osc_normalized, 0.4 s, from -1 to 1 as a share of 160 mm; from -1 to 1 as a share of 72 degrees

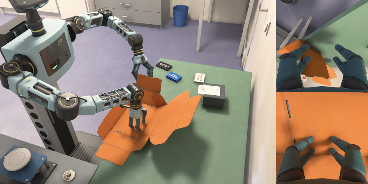R 530 -26 818, 0 0 -100, 1 100 0, 40, tips 19 -27 131, 19 29 131, -19 28 131, -19 -29 131. L 459 269 890, 35 -42 -84, 63 76 -12, 63, tips 19 40 131, 19 -40 131, -19 -39 131, -19 40 131. Base. Camera 896 -790 1770, -31 69 -65, 93 36 -7

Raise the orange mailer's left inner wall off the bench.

[0.000, 0.000, 0.000, 0.000, 0.000, 0.000, 0.21, 0.000, 0.000, 0.000, 0.000, 0.000, 0.000, 0.000, 0.000, 0.000, 0.000, 0.000, 0.000, 0.116, -0.370, 0.136, -0.023, 0.135, 0.149, -0.14, 0.000, 0.000, 0.000, 0.000, 0.000, 0.000, 0.000, 0.000, 0.000, 0.000, 0.000, 0.000, 0.000, 0.000, 0.000]
